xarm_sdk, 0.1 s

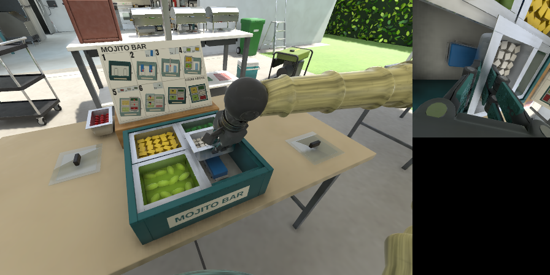R 536 -108 117, 43 12 -90, 87 23 44, 13. Base. Head -8 39. Camera 135 -12 483, 77 -11 -63, -14 -99 0
arm.set_servo_cartesian([536.3, -108.3, 117.1, 153.8, -0.2, 104.8])
arm.set_gripper_position(99)
base.move(0.0, 0.0, 0.0)
head.move(-8.0, 39.0)

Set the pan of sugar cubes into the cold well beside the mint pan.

arm.set_servo_cartesian([534.9, -108.6, 115.2, 153.1, -0.3, 105.0])
arm.set_gripper_position(1)
head.move(-7.9, 39.0)
